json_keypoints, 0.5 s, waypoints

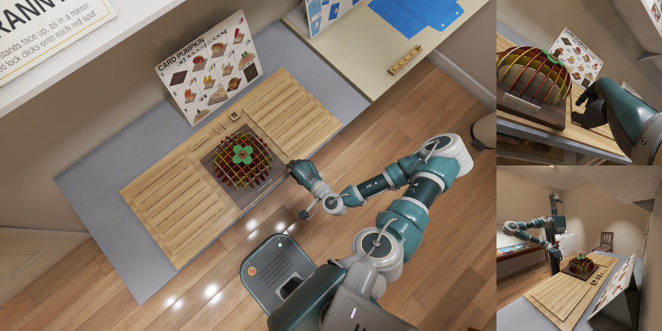R 363 -263 122, 49 -6 -87, 86 -10 50, 6, tips 15 32 124, 15 62 126, 6 44 74, -10 40 66, -21 39 60. Base. Camera 274 37 1082, 20 -19 -96, -65 -76 1
{"arm": {"points": [303.7, -256.8, 226.5, 351.9, -262.3, 116.0, 373.9, -264.7, 128.7], "thumb": [14.9, 32.1, 124.5], "index": [15.4, 61.6, 125.6], "middle": [6.0, 43.6, 73.8], "ring": [-9.7, 39.8, 66.2], "little": [-21.1, 39.1, 59.6]}, "base": [0.0, 0.0, 0.000]}

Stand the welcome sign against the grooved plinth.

{"arm": {"points": [316.1, -283.0, 238.0, 352.4, -285.3, 121.7, 389.9, -287.7, 141.1], "thumb": [14.9, 18.2, 124.5], "index": [14.9, 75.4, 125.6], "ring": [-9.7, 39.9, 65.6], "little": [-21.4, 39.5, 59.1]}, "base": [0.0, -0.1, 0.000]}
